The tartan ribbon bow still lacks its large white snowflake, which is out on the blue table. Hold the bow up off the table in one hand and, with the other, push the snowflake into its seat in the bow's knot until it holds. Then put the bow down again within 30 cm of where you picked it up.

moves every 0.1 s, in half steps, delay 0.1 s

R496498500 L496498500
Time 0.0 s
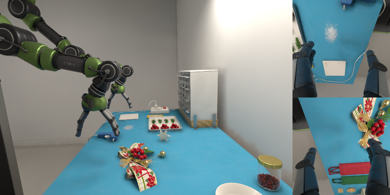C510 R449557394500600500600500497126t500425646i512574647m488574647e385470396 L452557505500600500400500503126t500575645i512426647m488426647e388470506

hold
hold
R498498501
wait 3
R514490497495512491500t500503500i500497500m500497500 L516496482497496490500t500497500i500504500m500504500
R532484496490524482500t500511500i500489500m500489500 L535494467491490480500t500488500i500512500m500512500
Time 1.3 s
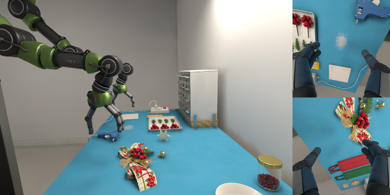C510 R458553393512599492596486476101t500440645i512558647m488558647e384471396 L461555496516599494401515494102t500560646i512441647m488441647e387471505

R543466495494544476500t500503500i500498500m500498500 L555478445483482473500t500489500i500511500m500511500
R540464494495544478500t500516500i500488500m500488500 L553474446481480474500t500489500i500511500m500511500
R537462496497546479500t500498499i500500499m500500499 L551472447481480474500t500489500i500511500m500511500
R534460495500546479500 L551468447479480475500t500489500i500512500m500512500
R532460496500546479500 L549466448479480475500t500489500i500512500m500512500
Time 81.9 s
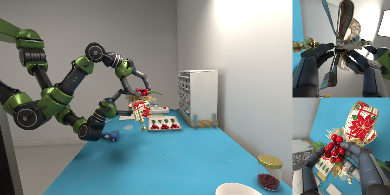C510 R490524416547588494426536443040t500452645i512507645m488510647e385537404 L484532421596474511473404508034t500526645i512475647m488475646e371539467

L501496502510498497500t500497500m500502500
Rt500513500i500496499m500491497 Lt500498500i500502500
Rt500511500i500498499m500492497 L499496503m500502500
Rt500512500i500497499 L499496503502500499500t500499500i500503500m500502500
Rt500513500i500496498m500490496 Lt500502501i500501501m500501501
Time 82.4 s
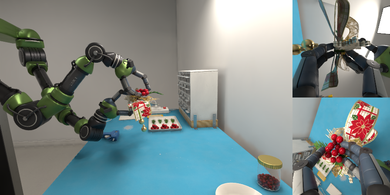C510 R490525416547588494426536443040t500452645i512507646m488511647e385538404 L484532421595472511472404504030t500523645i512476646m488476646e372539467

Rt500515500i500495498 Li500501500
hold
Lt500503501i500502500
Lm500502500
Lm500502499
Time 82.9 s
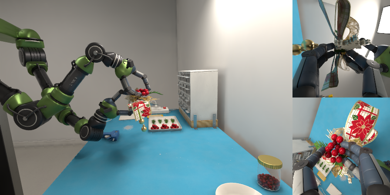C510 R490524416547588494426536443040t500452645i512507646m488511647e385538404 L484532421595472510472404503030t500523645i512476647m488476647e371539467

hold
hold
Lt500503501
hold
Lt500504501
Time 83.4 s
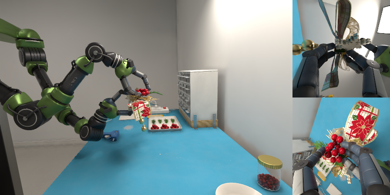C510 R490524416547588494426536443040t500452645i512507646m488511647e385537404 L484532421595472510472404503030t500523645i512477647m488477647e372539467

Li500501499
hold
Li500501499
hold
hold
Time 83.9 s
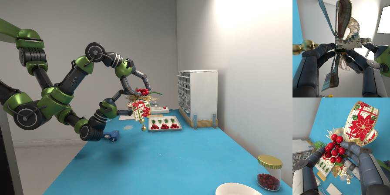C510 R490524416547588494426536443040t500452645i512507646m488510647e385537404 L484532421595472510472404503030t500524646i512477646m488477646e372539467

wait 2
Li500501500
hold
Lt500504500
Lt500499500m500502500
Lt500495498i500504499m500504499
Lt500491497i500506498m500507498
Lt500490497i500507498m500508498
